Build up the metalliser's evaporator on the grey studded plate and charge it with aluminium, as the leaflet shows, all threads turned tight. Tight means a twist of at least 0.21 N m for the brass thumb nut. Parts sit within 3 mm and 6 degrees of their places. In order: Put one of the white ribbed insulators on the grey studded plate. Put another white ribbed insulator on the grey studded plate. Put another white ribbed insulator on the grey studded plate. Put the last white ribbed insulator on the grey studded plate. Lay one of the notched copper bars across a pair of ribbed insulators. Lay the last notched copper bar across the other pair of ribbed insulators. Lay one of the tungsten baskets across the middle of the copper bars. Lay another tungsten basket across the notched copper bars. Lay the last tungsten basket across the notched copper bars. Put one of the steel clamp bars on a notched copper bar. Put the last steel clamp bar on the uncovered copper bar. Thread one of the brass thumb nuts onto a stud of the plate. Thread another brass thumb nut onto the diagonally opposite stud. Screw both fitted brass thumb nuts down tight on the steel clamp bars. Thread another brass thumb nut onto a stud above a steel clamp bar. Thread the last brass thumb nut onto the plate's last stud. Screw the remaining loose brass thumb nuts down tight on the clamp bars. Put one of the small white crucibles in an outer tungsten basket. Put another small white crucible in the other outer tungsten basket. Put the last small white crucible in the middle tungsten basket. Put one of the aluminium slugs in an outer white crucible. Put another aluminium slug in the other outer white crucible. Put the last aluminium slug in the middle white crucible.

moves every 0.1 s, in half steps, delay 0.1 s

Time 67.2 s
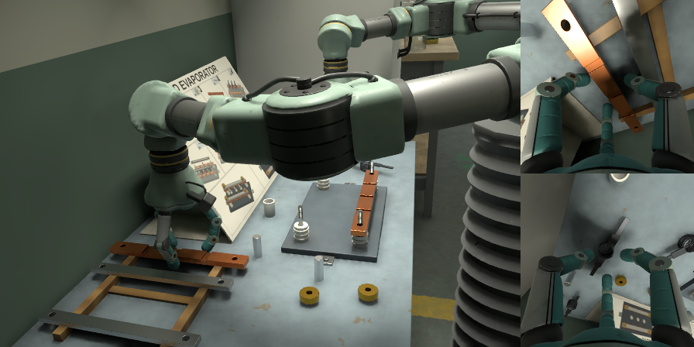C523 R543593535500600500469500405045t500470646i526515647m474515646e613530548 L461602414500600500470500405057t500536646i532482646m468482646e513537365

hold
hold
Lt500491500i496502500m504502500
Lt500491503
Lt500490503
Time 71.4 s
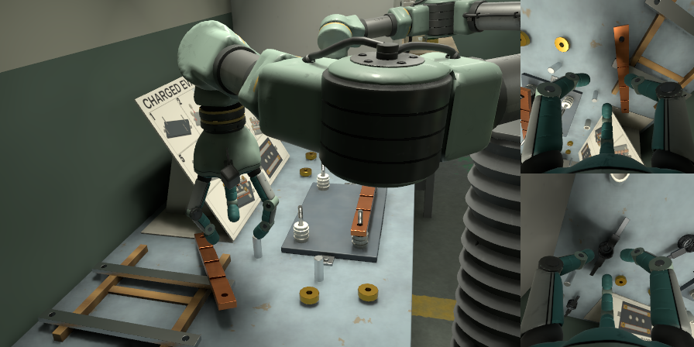C523 R544593535500600500469500405045t500470646i526515647m474515646e613530548 L485581395500600500420500440057t500537646i532481647m469482646e523525335

L474496536492526502500
L461498551487538502500
L456502555486540501500
L459514555486540501500
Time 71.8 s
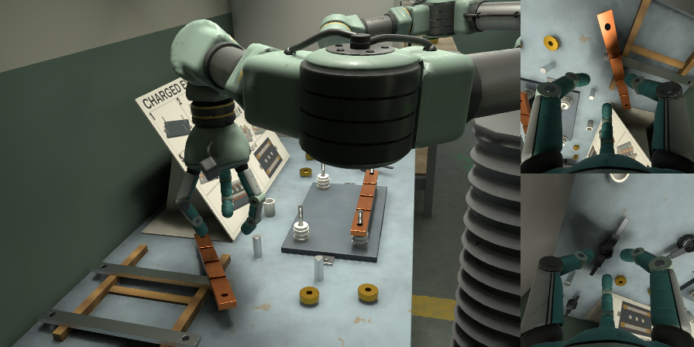C523 R544593535500600500469500405045t500470646i526515647m474515646e613530548 L480581401499600495411497454057t500537646i532481647m469482646e520524342

L464528549487536499500
L476544532491526499500
L487552518
L496546507
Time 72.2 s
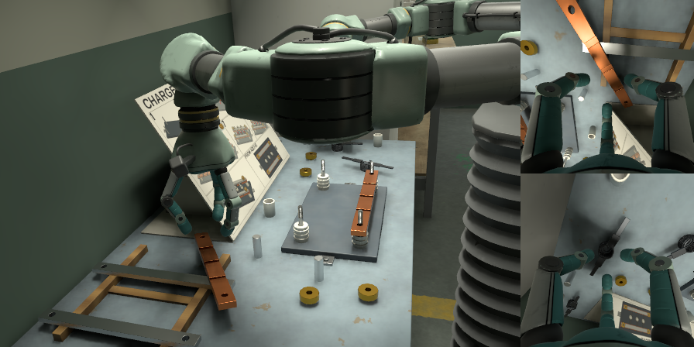C523 R543594535500600500469500405045t500470646i526515647m474515646e613530548 L474587408499599488404495472057t500537646i532481647m469482646e515524355

L501534503
L502518501
hold
hold
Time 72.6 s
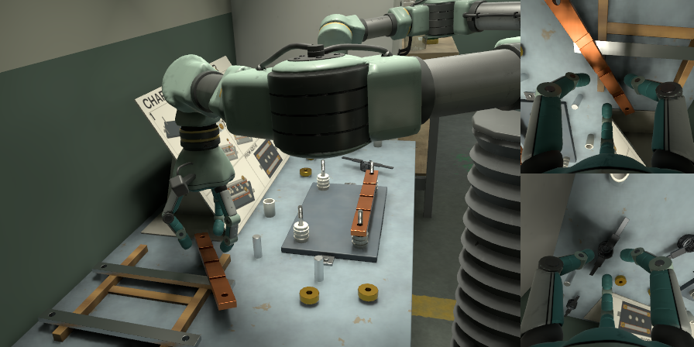C523 R544593535500600500469500405045t500470646i526515647m474515646e613530548 L473593409498599488404495473057t500537646i532481647m469482646e514528357

L504496500
hold
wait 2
L504512500500500504500
L506526501
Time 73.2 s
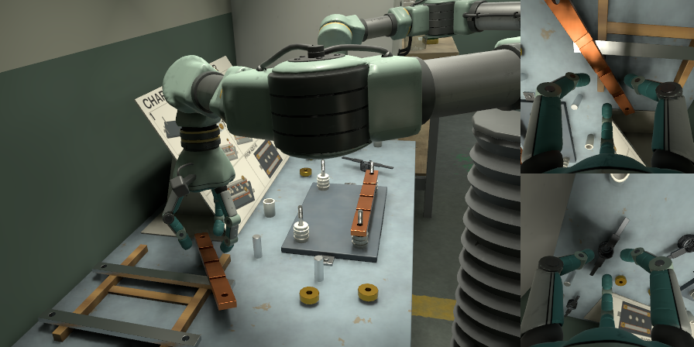C523 R544593535500600500469500405045t500470646i526515647m474515646e613530548 L473593409498599488404495473057t500537646i532481647m469482646e514528357

L506538501500500504500
L503536502
L502530501
L502520501
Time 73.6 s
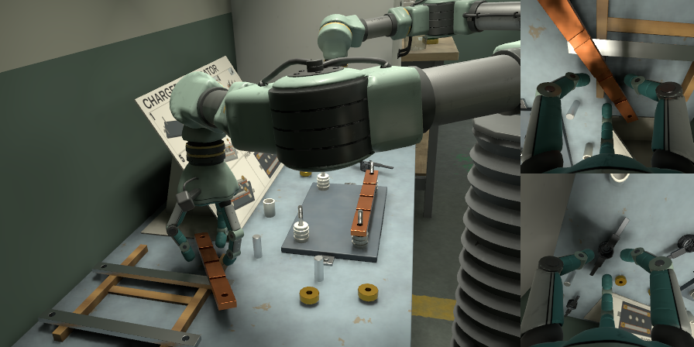C523 R544593535500600500469500405045t500470646i526515647m474515646e613530548 L474600409496599488404493473057t500537646i532481647m469482646e514531357

L503510499
hold
hold
hold
Lt500489502i496503500m504502500
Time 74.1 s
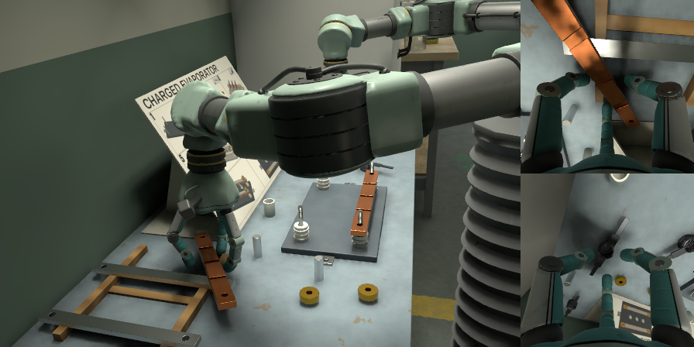C523 R544593535500600500469500405045t500470646i526515647m474515646e613530548 L473602409496599488404493473057t500537646i532481647m469482646e514533357

Lt500491503
Lt500490503
Lt500486499i498501500m501501500
Lt500484498
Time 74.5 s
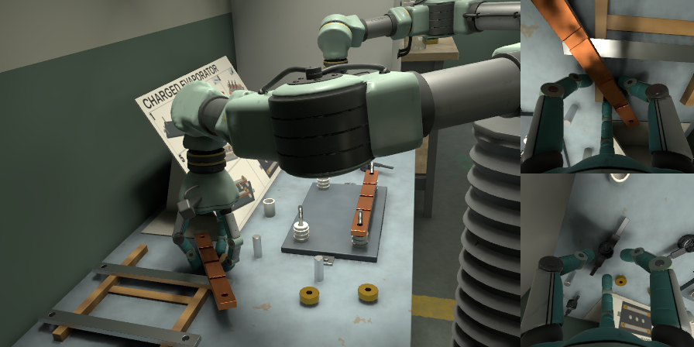C523 R544593535500600500469500405045t500470646i526515647m474515646e613530548 L473602409496599488404493473045t500526649i528484647m472483646e514533357

Lt500484496
Lt500481494m500502500
Lt500479492m500505501
Lt500478490i500505499m500508500
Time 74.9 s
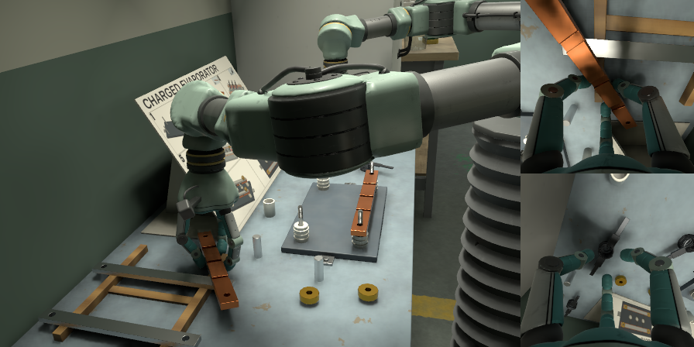C523 R543593535500600500469500405045t500470646i526515647m474515646e613530548 L473602409496599488404492473040t500517649i528481647m472480647e514533357

Lt500476487i500510499m501513500
Lt500475484i500515497m502516498
Lt500474484i498516497m504517497
hold
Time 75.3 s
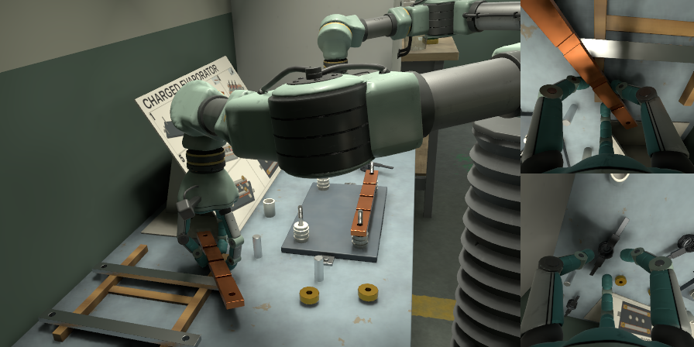C523 R543593535500600500469500405045t500470646i526515647m474515646e613530548 L473602409496599488404493473040t500514648i527479647m472480648e514533357

R504496500 L504496500
R504486500 L504490500
R504478500 L504482500
R504488500 L506474497
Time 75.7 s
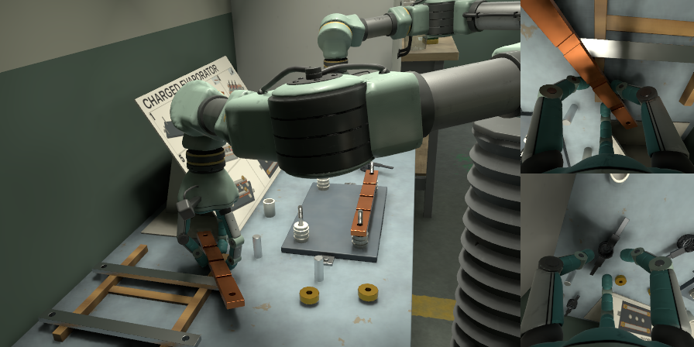C523 R544593535500600500469500405045t500470646i526515647m474515646e613529548 L473602409496599488404493473040t500514648i527479647m472480647e514533357

R504506500 L506466490
R504514500 L508464482
L511462474
L513462470
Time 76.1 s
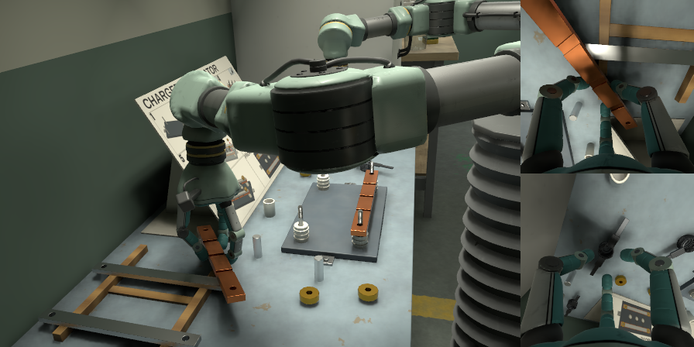C523 R544593535500600500469500405045t500470646i526515647m474515646e613529548 L474598407496599488404493473040t500514648i527479647m472480647e515531354

L514462469
L510454478
L510442492497502501500
L524432507498508499500
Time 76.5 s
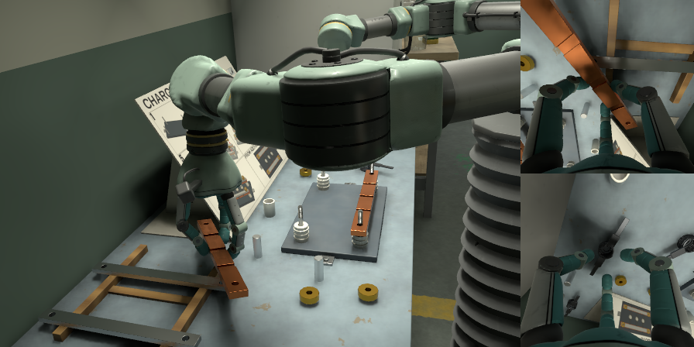C523 R544593535500600500469500405045t500470646i526515647m474515646e613530548 L475591402495599489404492473040t500514648i527479647m472480647e517528349

L544430516500516496500
L567446523503522495500
L583466528503524495500
L593484532503524495500
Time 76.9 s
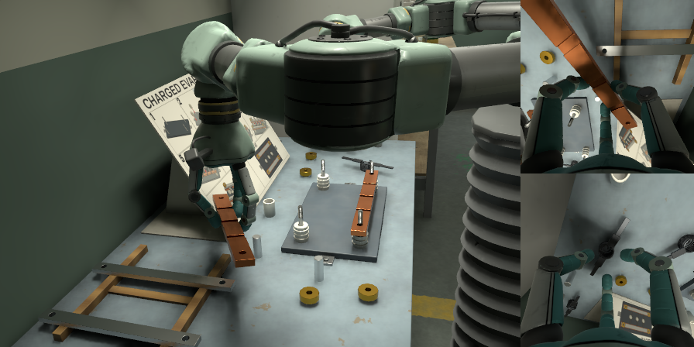C523 R544593535500600500469500405045t500470646i526515647m474515646e613530548 L483581405496599490402494482040t500514648i527479647m472480647e517522347

L594492534504526493500
L591494539504526493500
L586494546506526494500
L580494557506526494500
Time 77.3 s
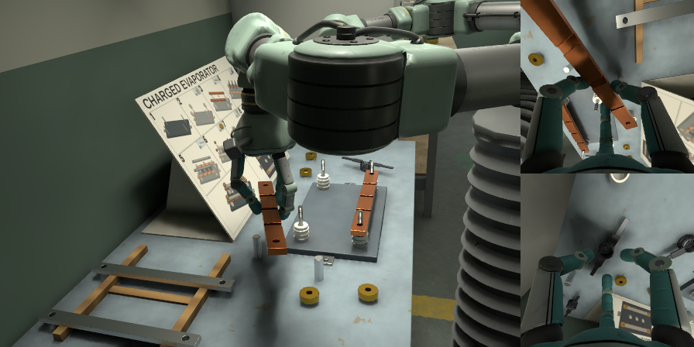C523 R544593535500600500469500405045t500470646i526515647m474515646e613530548 L499581411498600493400498498040t500514648i527479647m472480647e518523346

L574494564505526496500
L564496573503526495500
L559494577505526496500
L555496579505524496500
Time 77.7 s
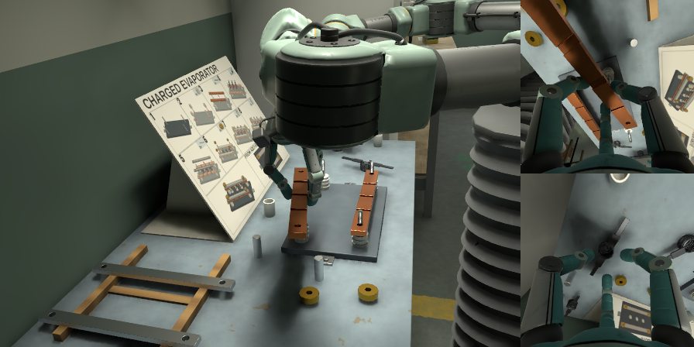C523 R544593535500600500469500405045t500470646i526515647m474515646e613530548 L511581423500600496401500514040t500514648i528479647m472480647e515523353

L553498575505524496500
L545502566505520496500
L537506552504514498500
L523512532503508499500
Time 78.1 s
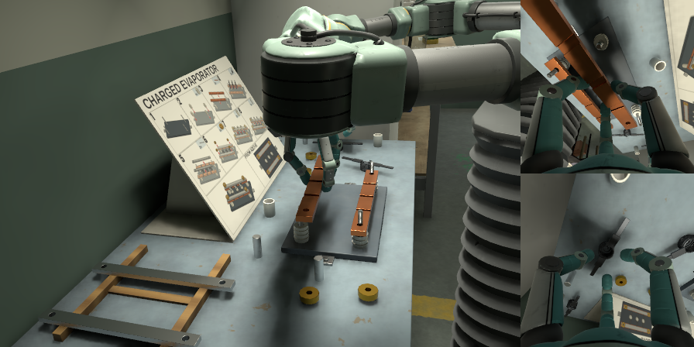C523 R544593535500600500469500405045t500470646i526515647m474515646e613530548 L520582436502600499404502528040t500514648i528479647m472480647e512525365

L514514515
L507508504
hold
L503496499
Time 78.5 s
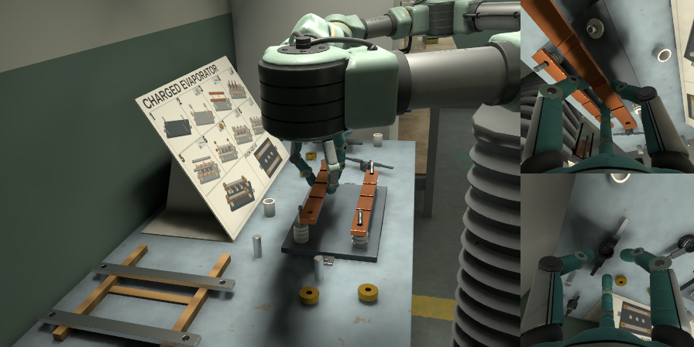C523 R544593535500600500469500405045t500470646i526515647m474515646e613530548 L522585439502600500405502530040t500514648i528479647m472480647e512527369

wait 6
L503494502
L501494505497500501500
L500494512
L501494514
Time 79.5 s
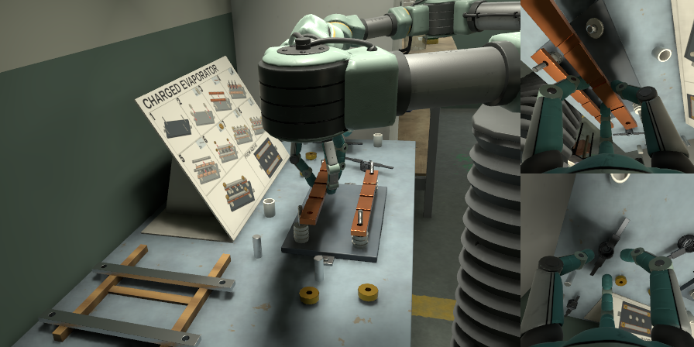C523 R544593535500600500469500405045t500470646i526515647m474515646e613530548 L522585439502600500405502530040t500514648i528479647m472480647e512527369

L501494514
L501494514
L500494512499502502500
L502494513
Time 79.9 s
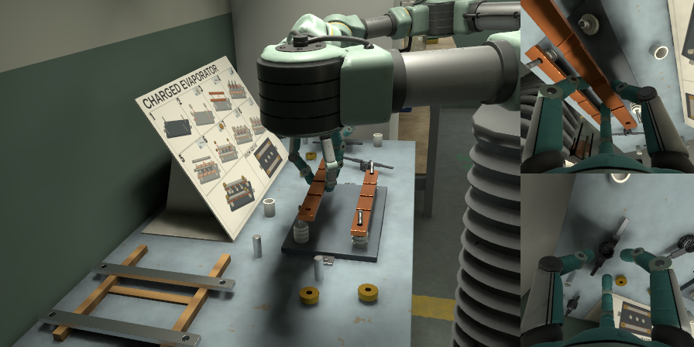C523 R544593535500600500469500405045t500470646i526515647m474515646e613530548 L521585442502600500405502530040t500514648i528479647m472480647e511527372

L500494512497502501500
L501492514
L499492513
L501494514
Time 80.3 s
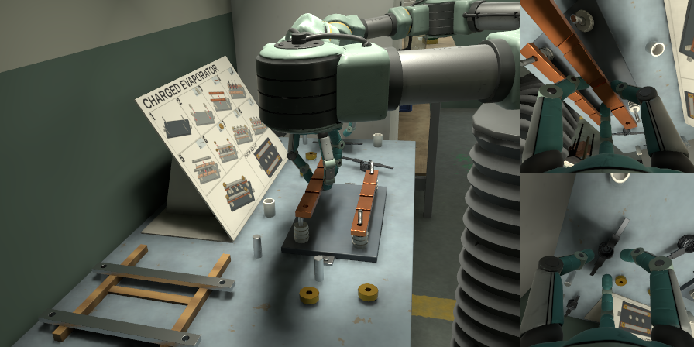C523 R544593535500600500469500405045t500470646i526515647m474515646e613530548 L521585444502600499405502531040t500514648i528479647m472480647e511527375

L499494513
L501494514
L501494514
L502494513
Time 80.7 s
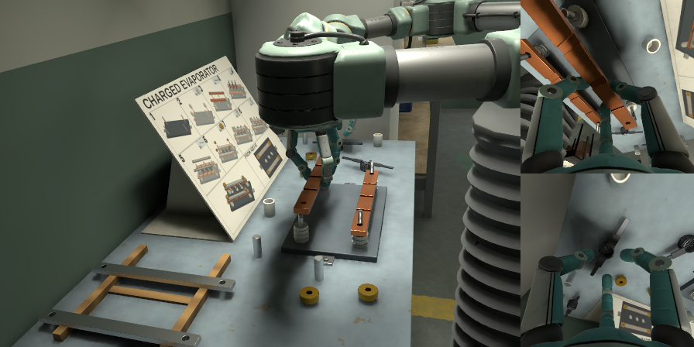C523 R544593535500600500469500405045t500470646i526515647m474515646e613530548 L520585447502600498405502531040t500514648i528479647m472480647e511526377

L499496513
L500496512
L499496513
L502494513
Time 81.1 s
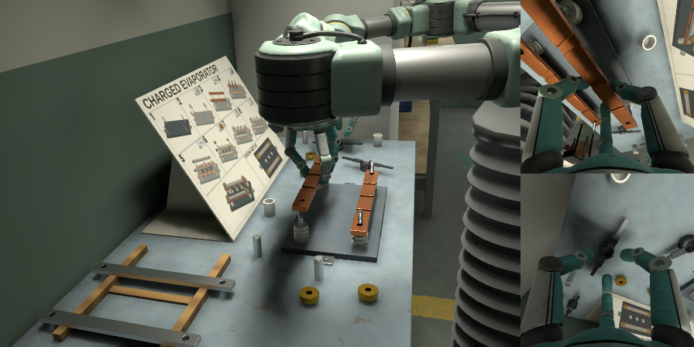C523 R544593535500600500469500405045t500470646i526515647m474515646e613530548 L520585449502600498405502531040t500514648i528479647m472480647e511526380

L501496514
L502498513
L501500510
L501502505
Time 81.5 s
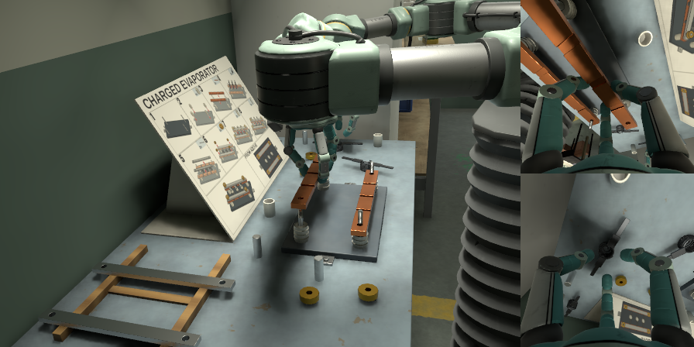C523 R544593535500600500469500405045t500470646i526515647m474515646e613530548 L520585452502600499405502531040t500514648i528479647m472480647e511527382

L502502501
L503504499
L503504499
L503506499
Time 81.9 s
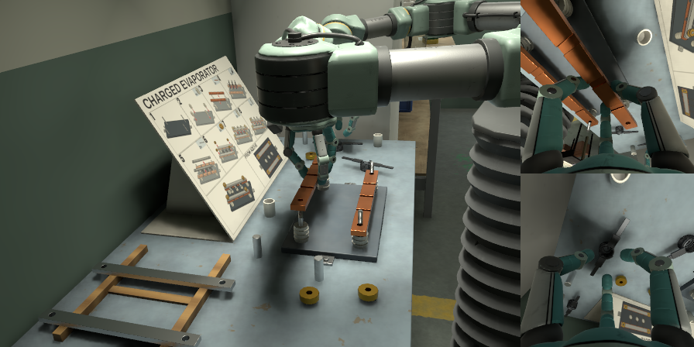C523 R544593535500600500469500405045t500470646i526515647m474515646e613530548 L520587452502600498405502531040t500514648i528479647m472480647e511527383

L501506498
L501508498
L501508498
L503508499
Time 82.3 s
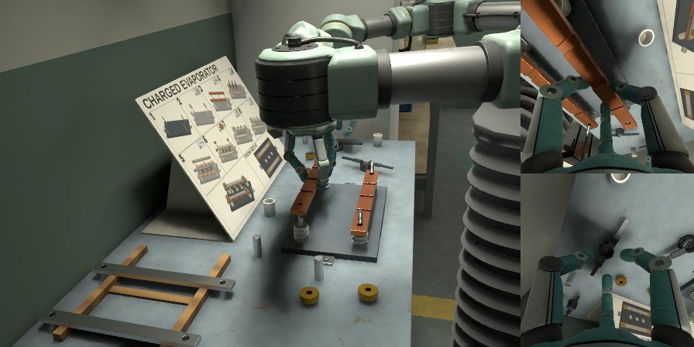C523 R544593535500600500469500405045t500470646i526515647m474515646e613530548 L519589452502600499405502531040t500514648i528479647m472480648e511529383

L503508499
L503508499
L503506499
L503504499
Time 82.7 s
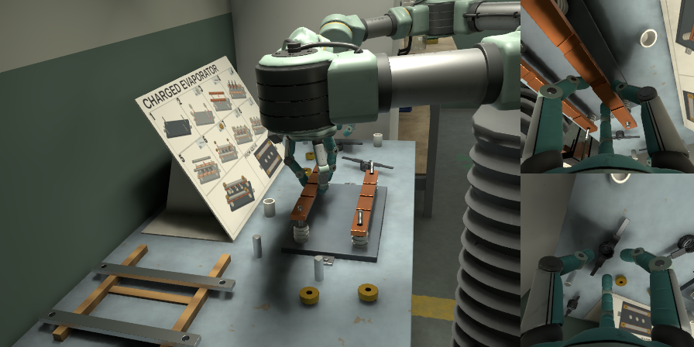C523 R544593535500600500469500405045t500470646i526515647m474515646e613530548 L519591452502600499405502531040t500514648i528479647m472480648e511530383

L503504499
L501506498
L503494499
Lt500497499i500507500m500506499
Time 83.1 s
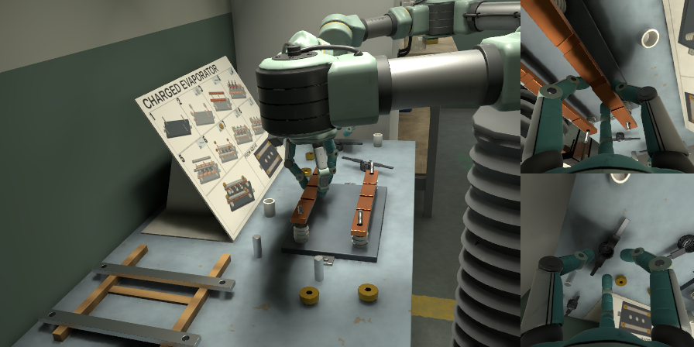C523 R544593535500600500469500405045t500470646i526515647m474515646e613530548 L519592452502600499405502531040t500514648i528479647m472480647e511531383

Lt500495498i501512500m501509498
Lt500492496i500515498m501513496
Lt500487494i498516498m501516496
Lt500483491i497517496m503516496
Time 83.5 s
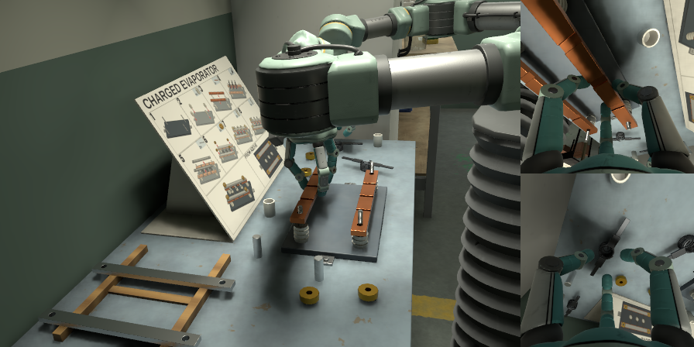C523 R544593535500600500469500405045t500470646i526515647m474515646e613530548 L520592452502600498405502531041t500517649i528481648m472481647e511531383

Lt500478488i496517495m504517496
L496496502
L495496504
L495496504
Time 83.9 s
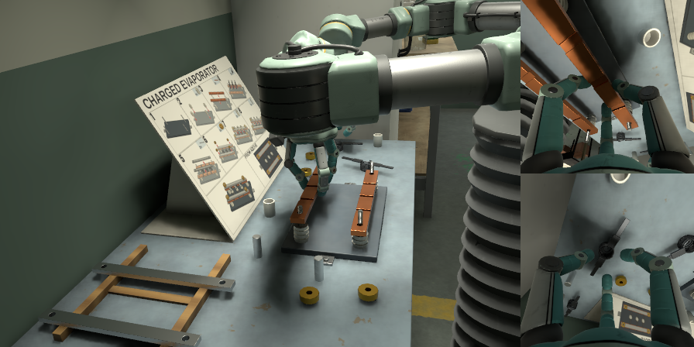C523 R544593535500600500469500405045t500470646i526515647m474515646e613530548 L520592452502600498405503531040t500516648i528481647m472482646e511531383

L495496504t500494498i500504500m501503501
L498496503t500490497i500507500m501506501
L503496502t500486495i500510499m501509501
L508496498t500483494i499515498m501513500
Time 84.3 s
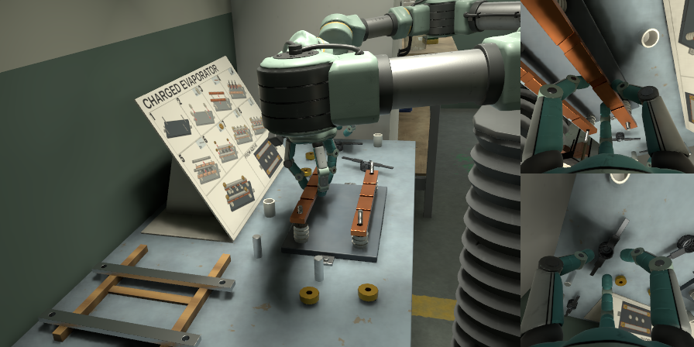C523 R544593535500600500469500405045t500470646i526515647m474515646e613530548 L520592453502600498405503531041t500516648i529479647m472480647e511531384

L511498497t500480491i497517497m501516498
L510498494t500477489i495517496m502516497
hold
L502492497
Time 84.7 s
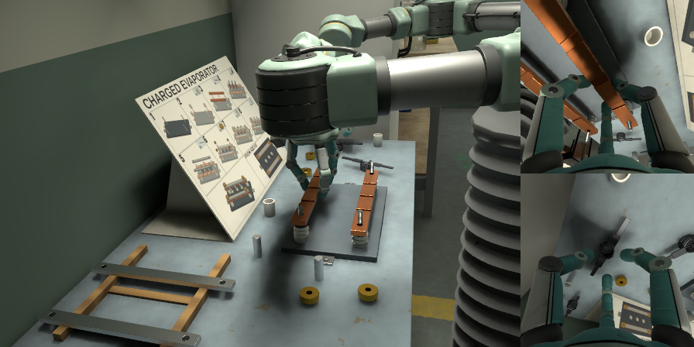C523 R544594536500600500469500405045t500470646i526515647m474515646e613530548 L520593452502600498405502531040t500517650i528482647m472482648e511531383

L498492499t500493496i500503499m500502498
L493492500t500488492i500505498m500504497
Lt500486491i500507498m499505497
Lt500482489i500511497m500508497
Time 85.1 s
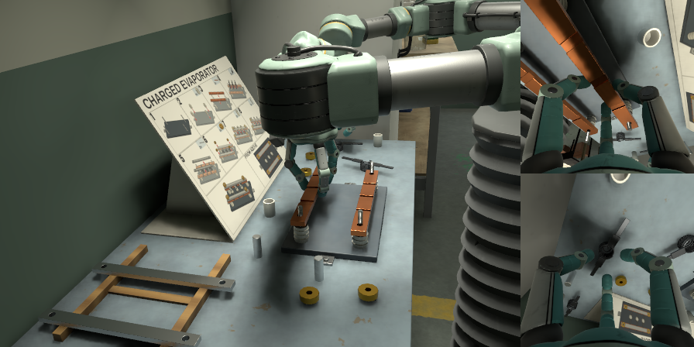C523 R544593535500600500469500405045t500470646i526515647m474515646e613530548 L520593452502600498405502531041t500517648i528480647m472481646e511531383

L500494500t500479488i499515497m501512498
L503494499t500477488i498516497m502516499
L504494500
hold
hold
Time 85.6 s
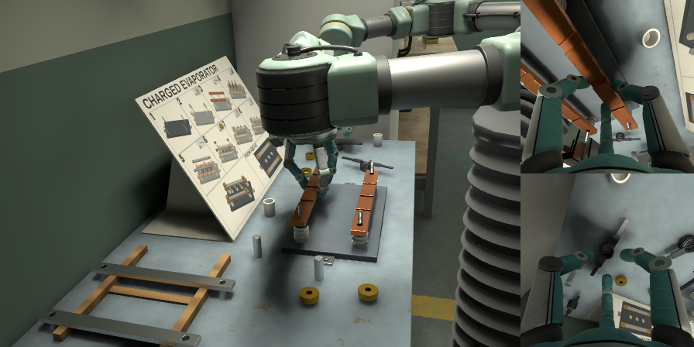C523 R544593535500600500469500405045t500470646i526515647m474515646e613530548 L520593452502600498405502531040t500516647i528480646m472481647e511531383

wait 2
L503498499
L504500498
L504502498
L504504498
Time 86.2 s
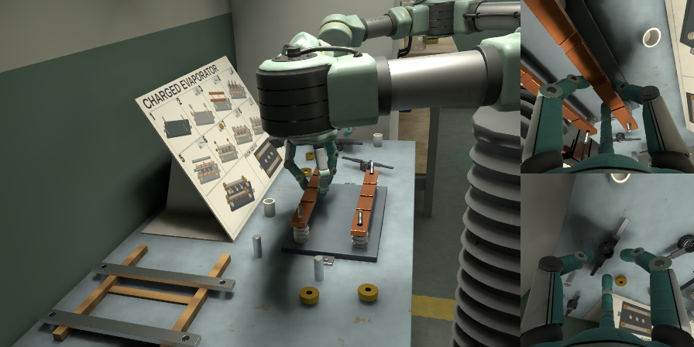C523 R544593535500600500469500405045t500470646i526515647m474515646e613530548 L520593452502600499405502531040t500516647i528480647m472481647e511531383

L503504499
L501506498t500493499i499507500m501505500
L503494499t500489498i498510500m501508500
Lt500485497i498514499m501510500
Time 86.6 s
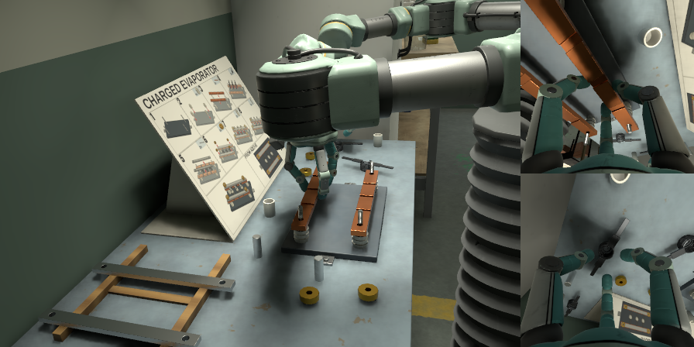C523 R544593535500600500469500405045t500470646i526515647m474515646e613530548 L520594452502600499405502531041t500517648i528480647m472481647e511532383

Lt500481493i498516497m502513498
Lt500476488i496517495m502516496
Lt500476487m503516496
hold
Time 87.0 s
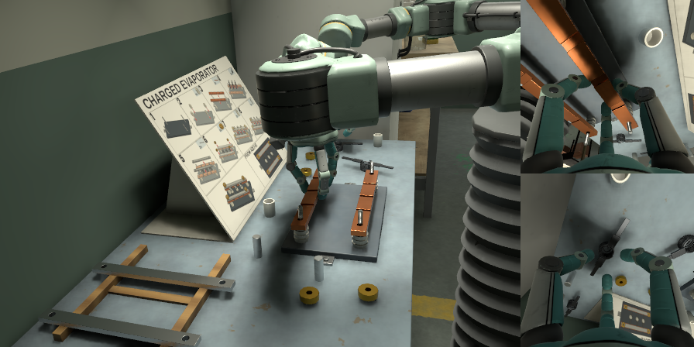C523 R544593535500600500469500405045t500470646i526515647m474515646e613530548 L520594452502600498405502531040t500516650i528481647m472482647e511532383

L501494498t500494495i500504499m500503499
L499496497t500493494i499506499m501506499
L500496496t500492493i499509498m501508498
L500496496t500486491i498512497m502511498
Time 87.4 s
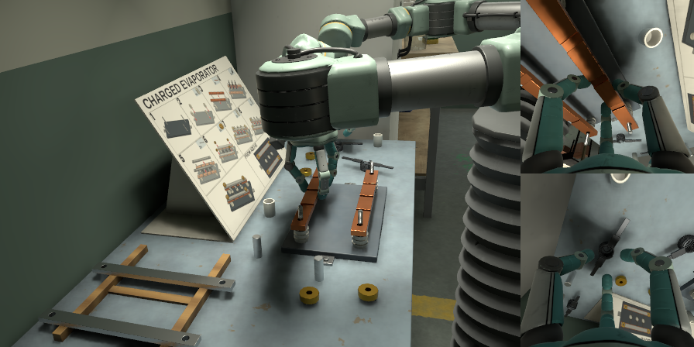C523 R544593535500600500469500405045t500470646i526515647m474515646e613530548 L520594452502600498405502531041t500517648i528480647m472481647e511532383

Lt500481489i498515496m502513497
L501496498t500478489i498516496m503515497
L502496501
L502496504
Lt500493500i500503500m501503500
L503496502t500489499i500506500m501505500
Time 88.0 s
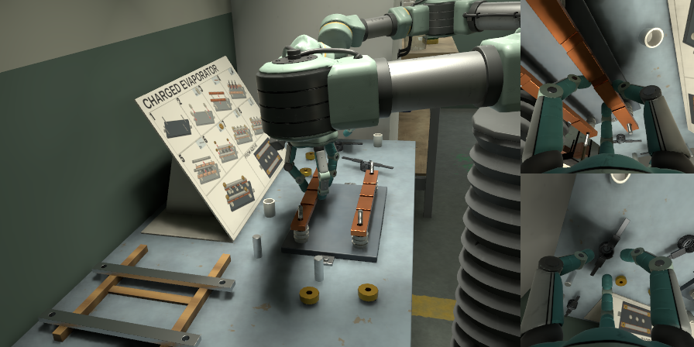C523 R544593535500600500469500405045t500470646i526515647m474515646e613530548 L520594452502600498405502531040t500517647i528481646m472482647e511532383

L505494499t500487499i499508500m502507500
Lt500483495i498512499m502510499
L505494496t500478490i498515498m503513497
L501496498t500478488i497517497m503515496
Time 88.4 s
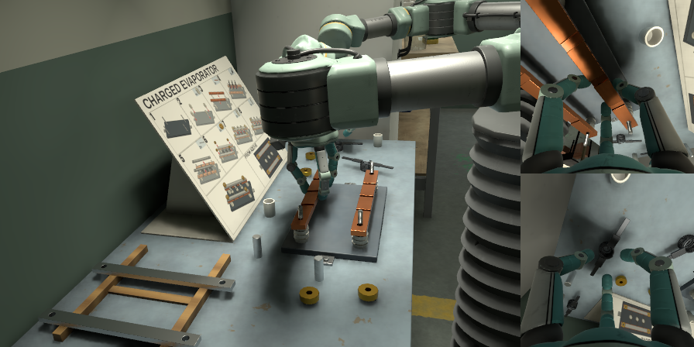C523 R544593535500600500469500405045t500470646i526515647m474515646e613530548 L520594453502600498405502531041t500517651i528481647m472481648e511532383

L498496499
L497496501
L497494501t500493494i499505498m501504499
Li499507497m501507498
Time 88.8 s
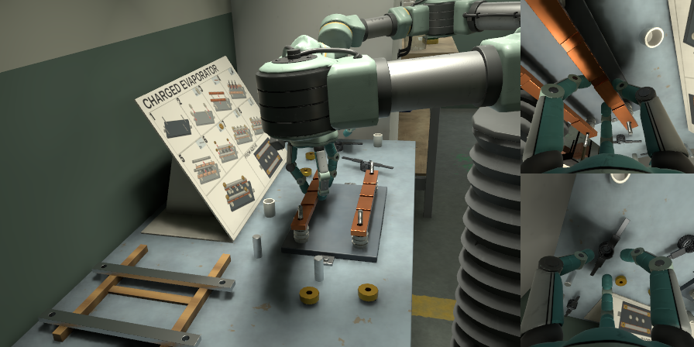C523 R544593535500600500469500405045t500470646i526515647m474515646e613530548 L520594452502600498405502531040t500516650i528481647m472481647e511532383

L500494500t500491493i499509497m502509498
Lt500485490i499513496m502512497
L501494498t500481489i498516496m503515497
Lt500478489i497516496m503517496
